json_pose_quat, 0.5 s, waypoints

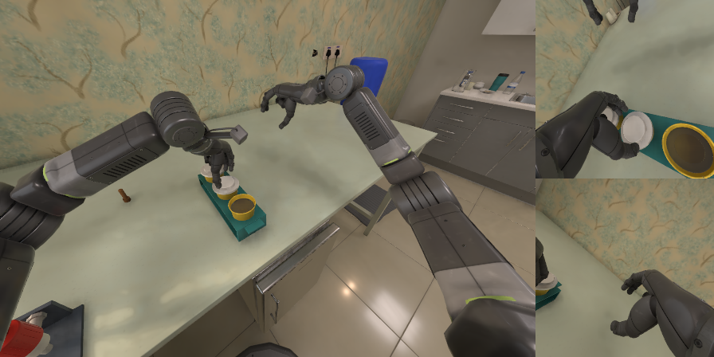R 638 -109 1227, 37 33 -87, 64 58 50, 62, tips 15 9 125, 23 85 126, 6 85 125, -10 40 66, -21 39 60. L 501 55 1117, -1 1 -100, -96 30 2, 63, tips 15 -8 124, 24 -86 125, 6 -86 125, -10 -41 64, -21 -39 59. Base. Head -8 38. Camera 88 -12 1431, 77 -11 -63, -14 -99 0
{"right": {"position": [0.638, -0.109, 1.227], "rotation": [0.107, 0.393, 0.882, 0.236], "gripper": 0.062, "thumb": [0.015, 0.009, 0.125], "index": [0.023, 0.085, 0.126], "middle": [0.006, 0.085, 0.125], "ring": [-0.010, 0.040, 0.066], "little": [-0.021, 0.039, 0.060]}, "left": {"position": [0.501, 0.055, 1.117], "rotation": [0.001, 0.594, -0.805, -0.010], "gripper": 0.063, "thumb": [0.015, -0.008, 0.124], "index": [0.024, -0.086, 0.125], "middle": [0.006, -0.086, 0.125], "ring": [-0.010, -0.041, 0.064], "little": [-0.021, -0.039, 0.059]}, "base": [0.000, 0.000, 0.000], "head": [-0.140, 0.665]}

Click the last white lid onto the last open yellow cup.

{"right": {"thumb": [0.015, 0.008, 0.125], "middle": [0.006, 0.086, 0.125], "ring": [-0.010, 0.039, 0.066], "little": [-0.020, 0.039, 0.060]}, "left": {"position": [0.473, 0.152, 1.142], "rotation": [0.001, 0.664, -0.747, -0.008], "gripper": 0.062, "index": [0.023, -0.086, 0.125], "ring": [-0.010, -0.040, 0.066], "little": [-0.021, -0.039, 0.060]}, "head": [-0.139, 0.665]}
